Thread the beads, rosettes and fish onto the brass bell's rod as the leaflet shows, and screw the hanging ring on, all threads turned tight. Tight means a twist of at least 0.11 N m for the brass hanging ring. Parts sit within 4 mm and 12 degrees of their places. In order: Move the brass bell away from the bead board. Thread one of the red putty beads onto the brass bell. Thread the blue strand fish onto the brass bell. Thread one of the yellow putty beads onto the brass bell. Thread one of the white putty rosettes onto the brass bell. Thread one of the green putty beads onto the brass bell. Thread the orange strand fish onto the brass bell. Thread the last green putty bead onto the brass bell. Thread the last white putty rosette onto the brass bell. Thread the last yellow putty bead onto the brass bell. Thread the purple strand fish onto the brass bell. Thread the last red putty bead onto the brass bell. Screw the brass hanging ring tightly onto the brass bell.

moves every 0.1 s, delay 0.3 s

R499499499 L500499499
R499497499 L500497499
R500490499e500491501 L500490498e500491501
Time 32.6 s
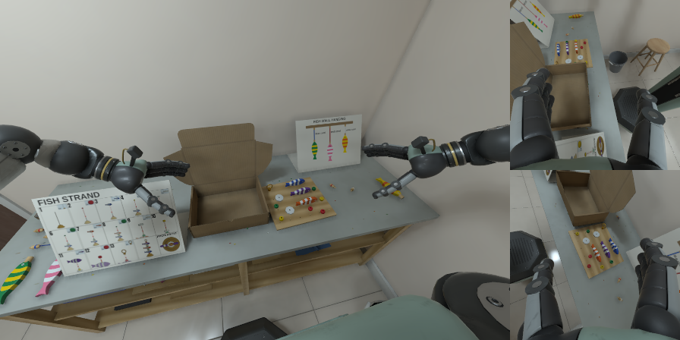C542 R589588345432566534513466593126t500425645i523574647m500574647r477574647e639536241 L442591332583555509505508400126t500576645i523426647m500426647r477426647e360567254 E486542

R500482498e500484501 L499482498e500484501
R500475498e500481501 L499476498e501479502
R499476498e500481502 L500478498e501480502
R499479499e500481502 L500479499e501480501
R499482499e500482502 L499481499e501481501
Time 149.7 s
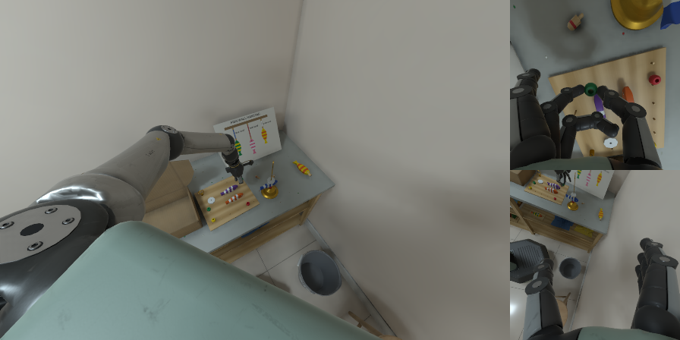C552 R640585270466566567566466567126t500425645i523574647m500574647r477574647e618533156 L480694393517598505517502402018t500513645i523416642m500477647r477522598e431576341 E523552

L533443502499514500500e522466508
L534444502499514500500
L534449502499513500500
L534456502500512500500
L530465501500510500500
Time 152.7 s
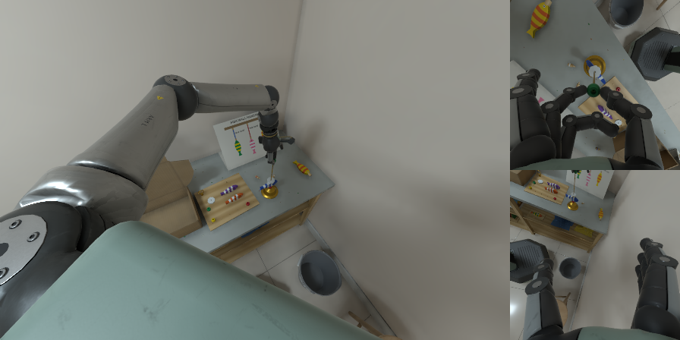C552 R640585270466566567566466567126t500425645i523574647m500574647r477574647e617533156 L520649384517599497472502404018t500516644i523416642m500481646r477522598e450554345 E523552

L497527499498500492500m500495501
L497517500497500488500t500496501
L496510500496500485500t500495501m500500499
L495508500496500483500m500502499e475514498
L496508501496499482500t500494499e476515497
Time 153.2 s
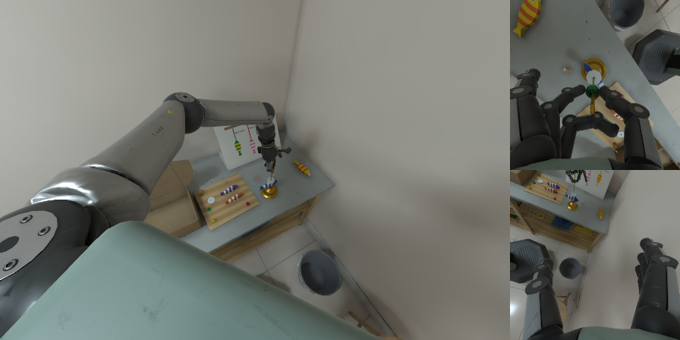C552 R640585270466566567566466567126t500425645i523574647m500574647r477574647e617533156 L519665384524597494472501404020t500515645i523416642m500477647r477522598e447565344 E523552

L496509501495499482500t500494497m500502500
L497508501495500482500t500496497m500504500
L497508502495500482500t500500497
L497508501495500483500t500502498m500505500
L497510500496500484500t500502497m500505499
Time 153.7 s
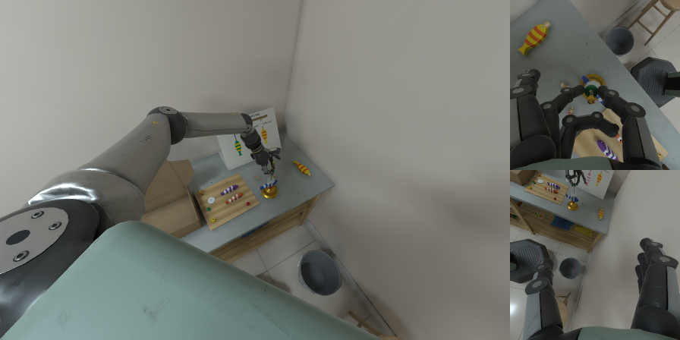C552 R640585270466566567566466567126t500425645i523574647m500574647r477574647e618533157 L519670384553584486473501404018t500512646i523416642m500476647r477522598e436574342 E523552

L497517500497499488500t500500498
L498523499498499493500t500497499
L499522499
L499519499
L499515499
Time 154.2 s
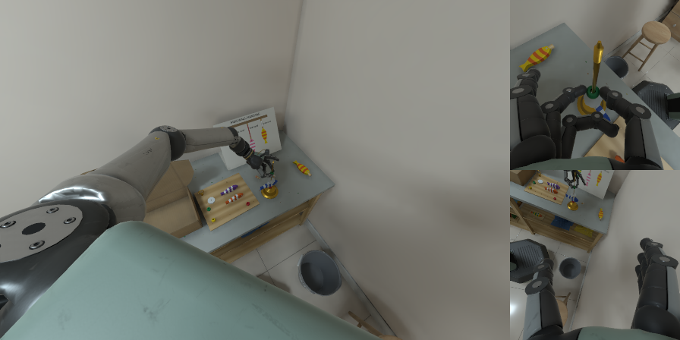C552 R640585270466566567566466567126t500425645i523574647m500574647r477574647e618533156 L518677385573565480473501404018t500516644i523416642m500480647r477522598e438586338 E523552

L498510499
L498504499
hold
L499500499
hold
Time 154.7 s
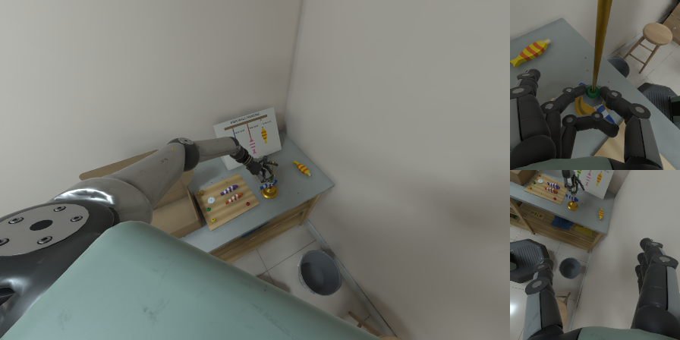C552 R640585270466566567566466567126t500425645i523574647m500574647r477574647e617533156 L518686385574564480474501404018t500515644i523416642m500480647r477522598e444591336 E523552

L499499499
Lt500506500i500495497m500496500
Lt500505499i500493496
Lt500504498i500493496m500497499
Lt500506500i500493495m500496500
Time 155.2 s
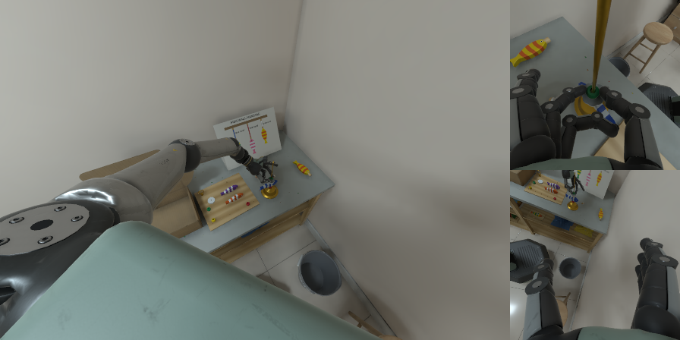C552 R640585270466566567566466567126t500425645i523574647m500574647r477574647e617533156 L518686385574564480474501404018t500515644i523416642m500479647r477522598e444591336 E523552

Lt500504501i500493495m500495500
Lt500503502i500493495m500495500
Li500494495m500495500
Li500495496
Li500496497
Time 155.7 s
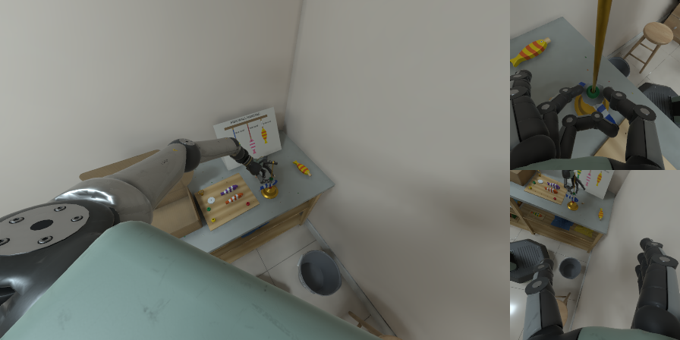C552 R640585270466566567566466567126t500425645i523574647m500574647r477574647e617533156 L518686385574564481474501404030t500522643i523406636m500474647r477522598e444591336 E523552

hold
Li500498498
hold
Li500498499
L497498499
L489491500
L480484502
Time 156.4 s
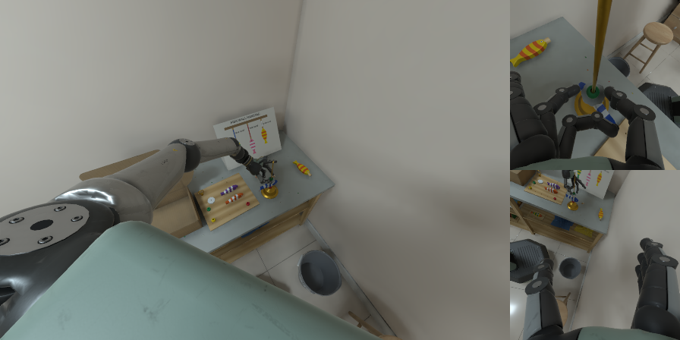C552 R640585270466566567566466567126t500425645i523574647m500574647r477574647e617533156 L518686385574564481474501404036t500523645i523398629m500469647r477522598e444591336 E523552

L472480503500499500500
L467481500500497501500
L457491494500488503500
L448503487501478504500
L445509483501473504500
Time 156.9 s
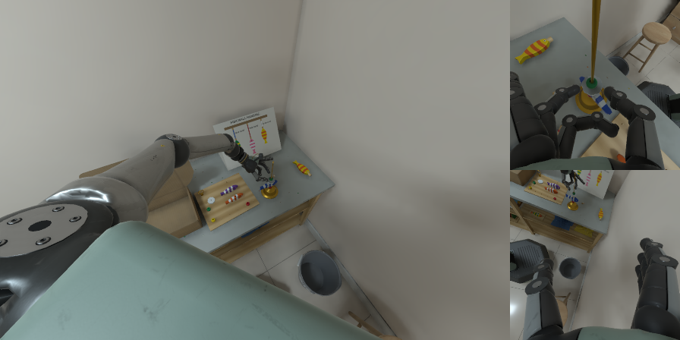C552 R640585270466566567566466567126t500425645i523574647m500574647r477574647e617533156 L509679386574565482475501403036t500523645i523396628m500469647r477522598e429586337 E523552

L447513480500471504500
L455519477500471503500
L463524476499472501500
L470527477499474501500e478504475
L477524480500477500500e487506482
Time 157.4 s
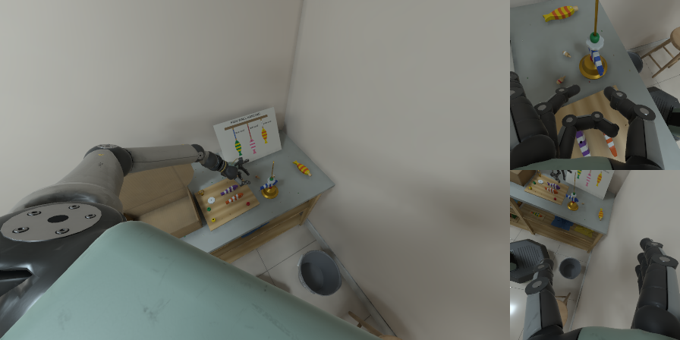C552 R640585270466566567566466567126t500425645i523574647m500574647r477574647e618533157 L483684379569571514519501402036t500523645i523396628m500469647r477522598e393586318 E523552

L485518484500484500500
L490512489500490500500
L495506494500494500500
L498503496500497500500
L499501499
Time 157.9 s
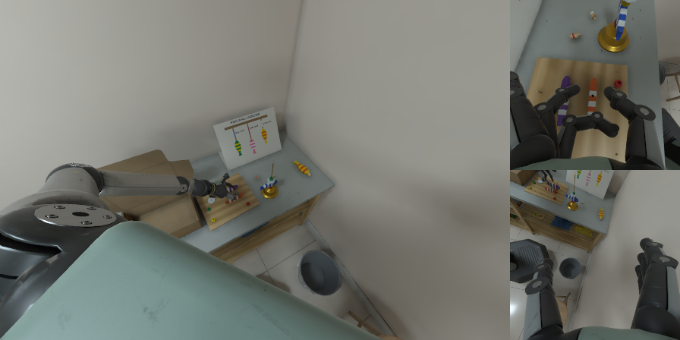C552 R640585270466566567566466567126t500425645i523574647m500574647r477574647e618533157 L469696369557572539557500418036t500523645i523396628m500469647r477522598e385589309 E523552

hold
hold
hold
L498509500500504500500
L497518501500507500500
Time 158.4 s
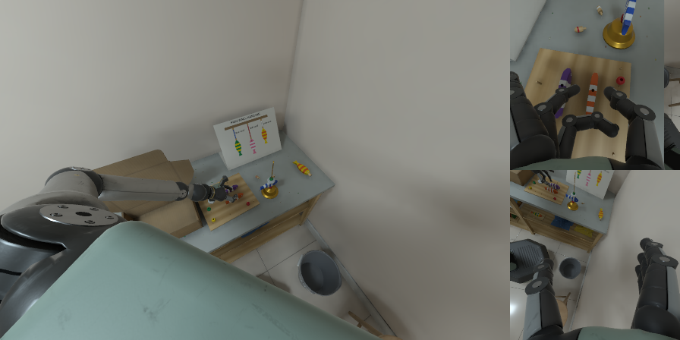C552 R640585270466566567566466567126t500425645i523574647m500574647r477574647e618534157 L469697368555572542560500420036t500523645i523396628m500469647r477522598e385590308 E523552

L498519501500506500500
L499517501500504500500
L499516499
L499515499
L500513499
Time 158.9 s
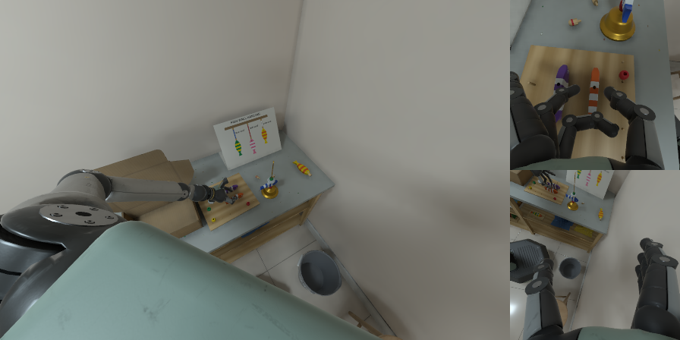C552 R640585270466566567566466567126t500425645i523574647m500574647r477574647e618533157 L468705369559572537553500415036t500523645i523396628m500469647r477522598e389594309 E523552

L499510499
L499506499
L499503500
hold
hold
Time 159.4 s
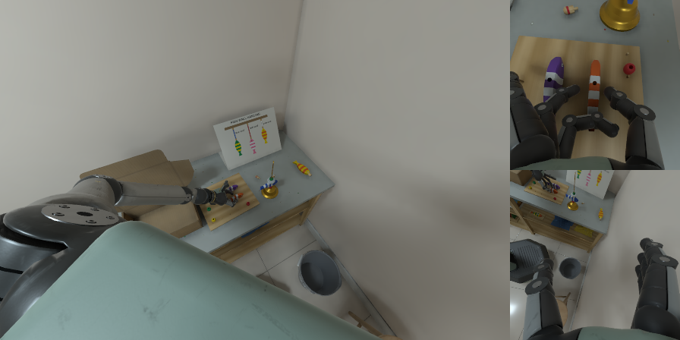C552 R640585270466566567566466567126t500425645i523574647m500574647r477574647e618533157 L468712369559572537553500415036t500523645i523396628m500469647r477522598e392599309 E523552

hold
Lt500495501m500503501
Lm500507498
Lt500495501m500507499
Lt500493500m500507499
Lt500493499m500507498
Lt500494499m500507498
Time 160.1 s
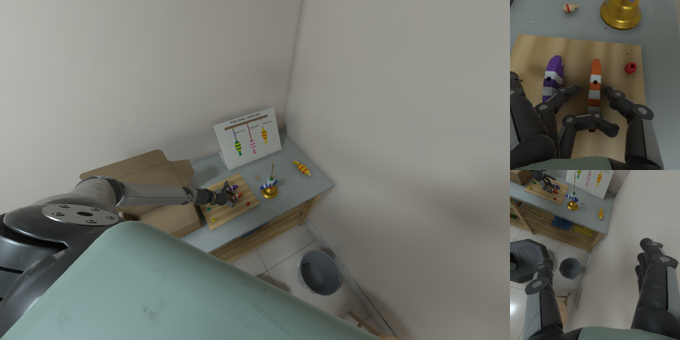C552 R640585270466566567566466567126t500425645i523574647m500574647r477574647e618533157 L468712369559572537553500415028t500519646i523396628m500474646r477522598e393599309 E523552

Lm500507498
L499500499m500507498
Lt500496499m500507497
Lt500494499m500506498
Lt500492498
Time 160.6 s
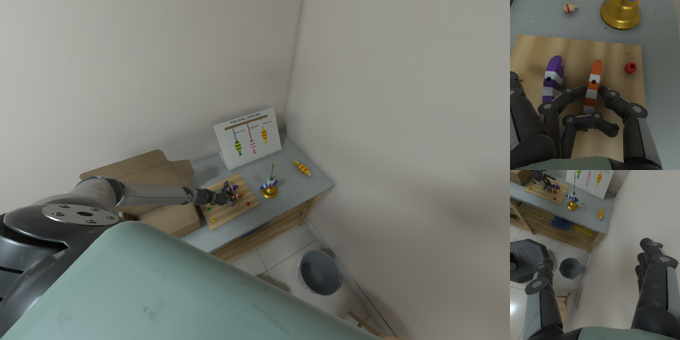C552 R640585270466566567566466567126t500425645i523574647m500574647r477574647e618533157 L468712369559572537553500415014t500513645i523396628m500481644r477522598e393599309 E523552

Lt500490497
L499498500t500490496
L499491500t500490495
L499483500
L498479500
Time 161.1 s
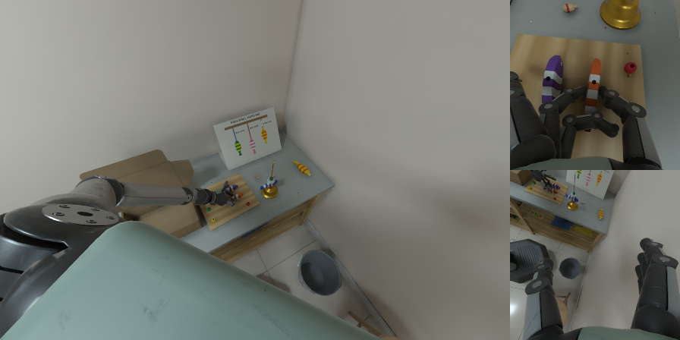C552 R640585270466566567566466567126t500425645i523574647m500574647r477574647e618533157 L468712369559572536553500415012t500512646i523396628m500482644r477522598e393599309 E523552

L500475500e489483503
L505465502e488478505
L511455506500501500500e489476506
L518449509500502500500e491475507
L524446512500503500500
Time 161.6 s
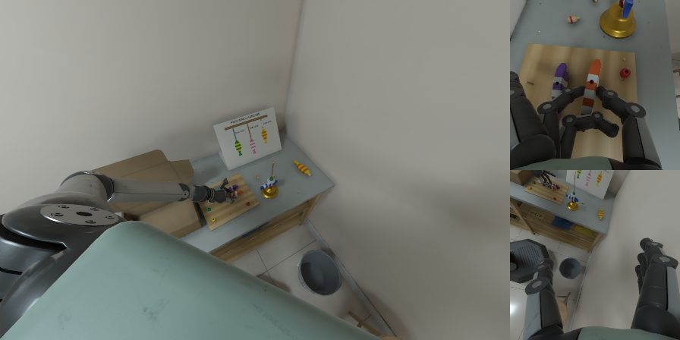C552 R640585270466566567566466567126t500425645i523574647m500574647r477574647e618533157 L468701369559572537553500415012t500509644i523396628m500480645r477522598e387590310 E523552

L527448513
L530448515500502499500
L531450516500502500500
L533451517500502500500
L535452518500503500500
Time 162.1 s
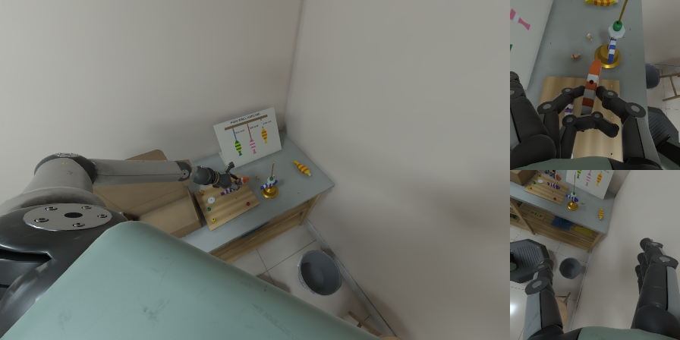C552 R640585270466566567566466567126t500425645i523574647m500574647r477574647e618533157 L480674375560572535550501414012t500509644i523396628m500480645r477522598e384580314 E523552

L534457517e521493522
L531463516500502500500
L527472513
L519484509
L513491506500501499500
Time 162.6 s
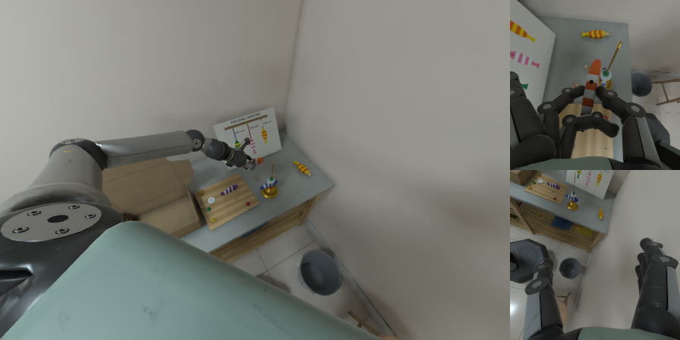C552 R640585270466566567566466567126t500425645i523574647m500574647r477574647e618533157 L499648385561572533547501412012t500509644i523396628m500480645r477522598e393576324 E523552

L506497503
L502498501
L500499500
hold
hold
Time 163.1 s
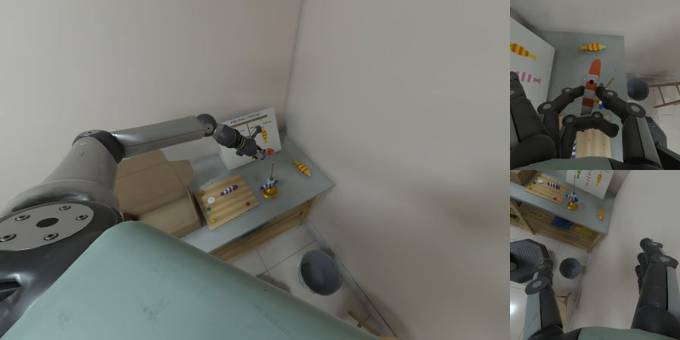C552 R640585270466566567566466567126t500425645i523574647m500574647r477574647e618533157 L507642389562572532545500411012t500509644i523396628m500480645r477522598e398577327 E523552

L506499494500497502500
L514500489501495503500
L518499486502494504500
L518500486501494504500e517515504
L515500488501495503500e517522500
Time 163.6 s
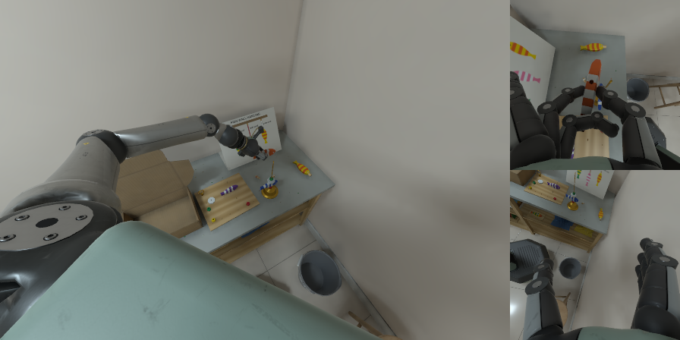C552 R640585270466566567566466567126t500425645i523574647m500574647r477574647e618533157 L511642387559573534549502413012t500509644i523396628m500480645r477522598e401578329 E523552

L509502491501496502500e514522497
L503504495e508514497
L500506498500499500500
L498506500
L499506499
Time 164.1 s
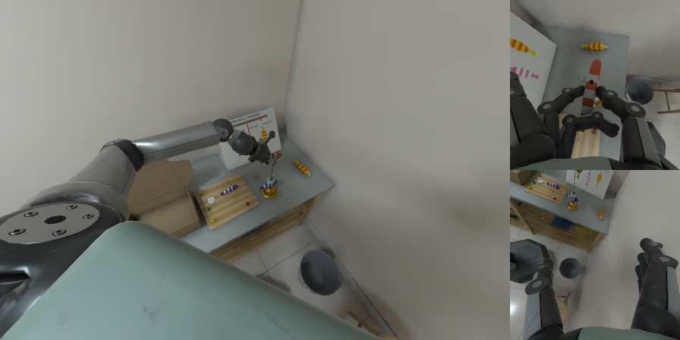C552 R640585270466566567566466567126t500425645i523574647m500574647r477574647e617533157 L517643382552575540555506417012t500509644i523396628m500480645r477522598e407586329 E523552

L499504499
hold
hold
hold
L499503499502499500500
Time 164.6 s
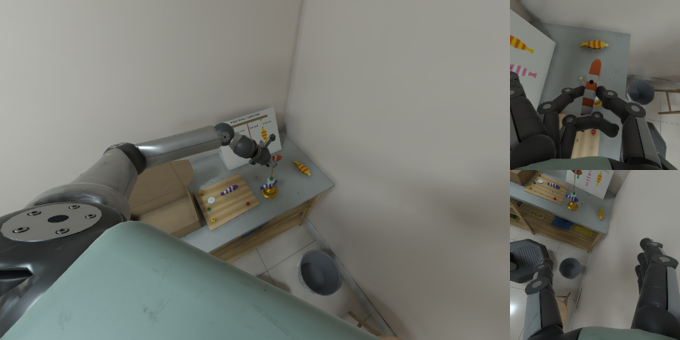C552 R640585270466566567566466567126t500425645i523574647m500574647r477574647e618533157 L517647382552575540556506417012t500509644i523396628m500480645r477522598e408588328 E523552

L499508499504497501500
L499513498
L499516498
L499520499
L498525499
L498530499
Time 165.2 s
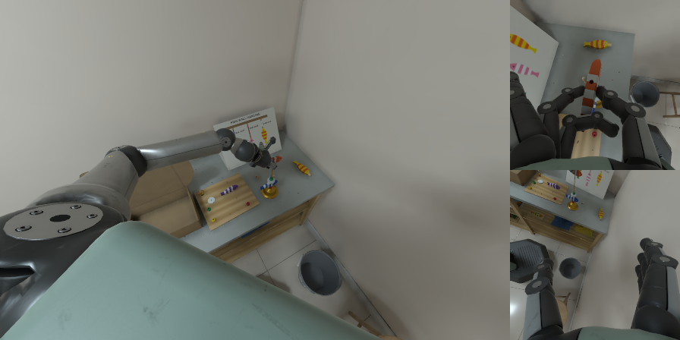C552 R640585270466566567566466567126t500425645i523574647m500574647r477574647e618533157 L518651382550575544558509419012t500509644i523396628m500480645r477522598e408591327 E523552

L498533500501500499500
L499533499502500497500e503512493
L498533499502500496500e502512493
L497525499503500495500e500512491
L498518499504500494500e499511491
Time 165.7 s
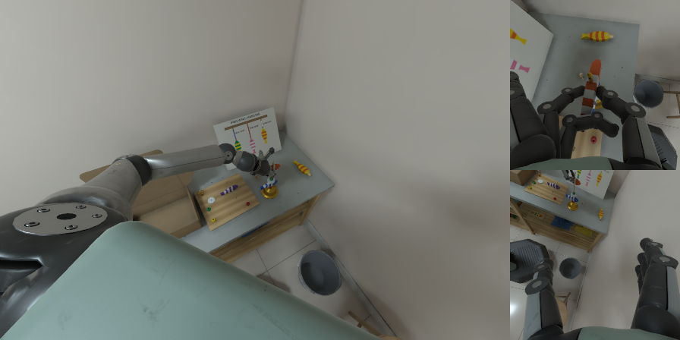C552 R640585270466566567566466567126t500425645i523574647m500574647r477574647e618533157 L518667382551574544558509419012t500509644i523396628m500480645r477522598e410598323 E523552

L499513499
L499510499t500503501
L499506499t500505502
Lt500507502
Lt500505502
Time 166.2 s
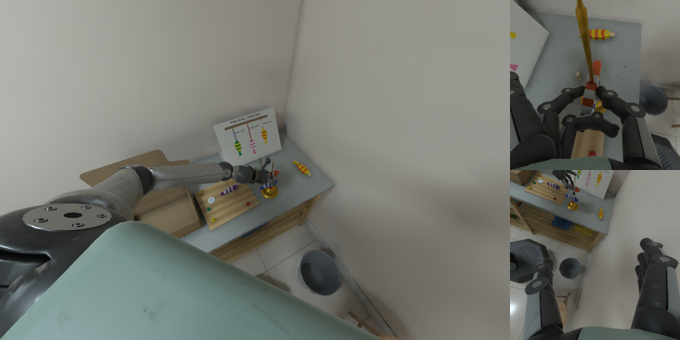C552 R640585270466566567566466567126t500425645i523574647m500574647r477574647e618533157 L518678382556568547558508419012t500509644i523396628m500480645r477522597e410602320 E523552

Lt500502501r500499501
Lt500505499m500496500r500499502
Lm500497499
Lm500497499r500499502
Lt500505499m500497499
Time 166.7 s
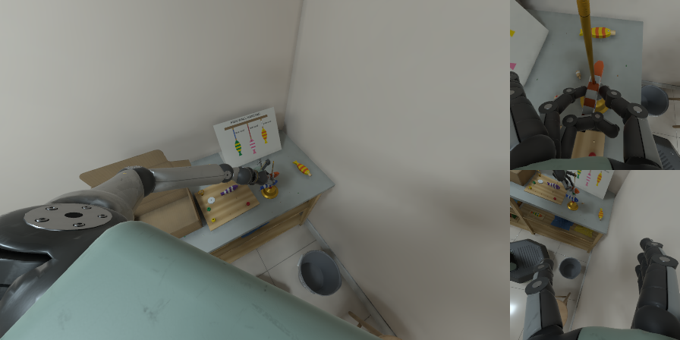C552 R640585270466566567566466567126t500425645i523574647m500574647r477574647e618533157 L517679382556568548559508419016t500516646i523396628m500482644r477522597e410603319 E523552

Lm500494501r500500499
Lt500503500m500493502r500501499
Lm500493501
Lm500494501
Lm500496501
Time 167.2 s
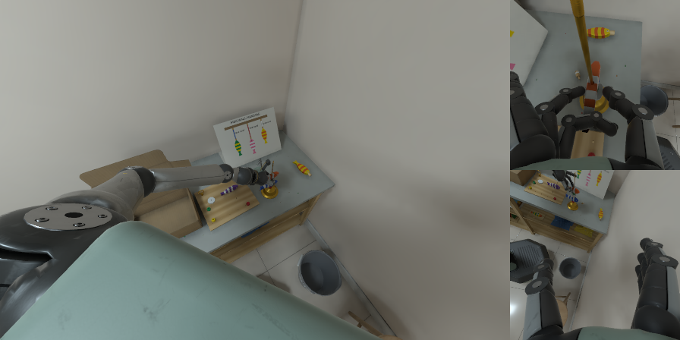C552 R640585270466566567566466567126t500425645i523574647m500574647r477574647e618533157 L517679382556568547558508419027t500521645i523396628m500477643r477521599e410603320 E523552

hold
Lm500498501
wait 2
L492491493
L486482485
L482479482500501501500
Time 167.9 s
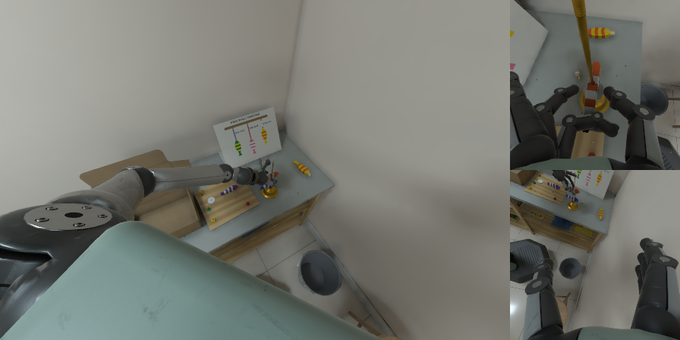C552 R640585270466566567566466567126t500425645i523574647m500574647r477574647e618533157 L517679382556568547558508419037t500523645i523396628m500467646r477522598e410603320 E523552

L480480482501504504500
L481487486502511510500
L483493492503518516500
L484498495503523519500e502479516
L485498495502524519500
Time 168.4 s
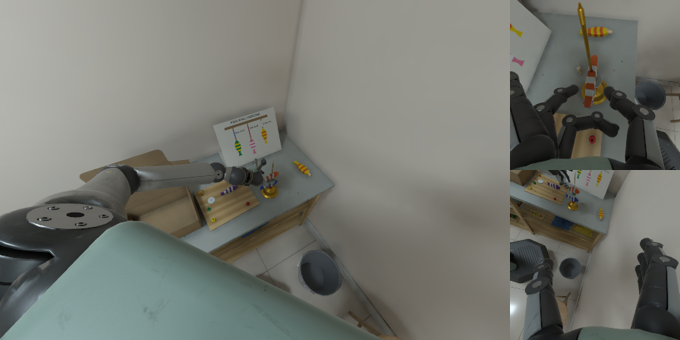C552 R640585270466566567566466567126t500425645i523574647m500574647r477574647e618533157 L510671374555570546554512417038t500523645i523396628m500467646r477522598e399595318 E523552

L484498495501524517500
L483498494501526516500
L482499495500527515500
L483499495499527513500
L483499496499527511500
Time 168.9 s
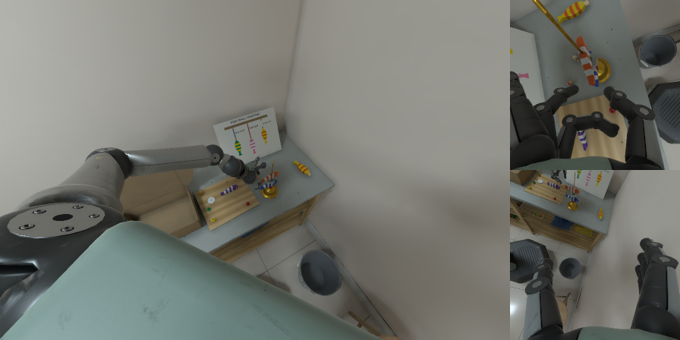C552 R640585270466566567566466567126t500425645i523574647m500574647r477574647e618533157 L502670371546583530513527405038t500523645i523396628m500467646r477522598e400587324 E523552

L484500496499528510500
L484500495499528509500
L483499495498528508500e512488511
L482500495497528507500
L483500496497529506500
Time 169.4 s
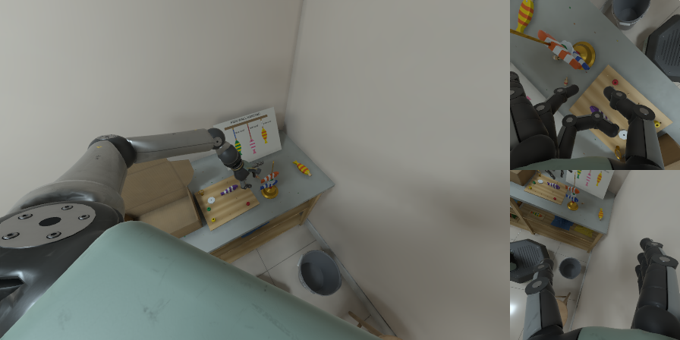C552 R640585270466566567566466567126t500425645i523574647m500574647r477574647e618533157 L493670368535593509458524413038t500523645i523396628m500467646r477522598e404581329 E523552

L482502495497530505500
L482502496497529504500
L482502496497529503500
L481502495496529503500e518485512
L481503495496529502500e520479514
